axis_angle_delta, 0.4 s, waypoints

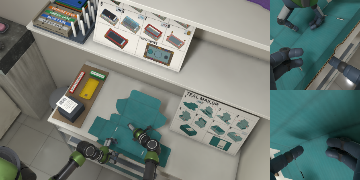R 581 -5 20, 31 39 -87, -33 -81 -48, 42, tips 0 -31 129, 12 30 130, -12 27 130. L 447 44 55, 72 -34 -60, -67 -56 -49, 45, tips 0 33 130, 12 -30 131, -12 -30 130. Base. Camera 100 -142 1407, 48 15 -87, 39 -92 5

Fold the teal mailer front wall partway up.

right position: -0.2 0.2 -1.1; rotation: 0.90 -0.42 0.12 2.0; gripper: 4.6; thumb: 0.0 -0.1 0.0; index: 0.0 0.1 0.0; middle: 0.0 0.7 0.5
left position: 4.6 0.0 0.9; rotation: -0.61 0.79 -0.02 4.5; gripper: 4.1; thumb: 0.0 -0.5 -0.2; index: 0.0 0.0 0.0; middle: 0.0 0.0 0.0
base: 0.0 0.0 0.0
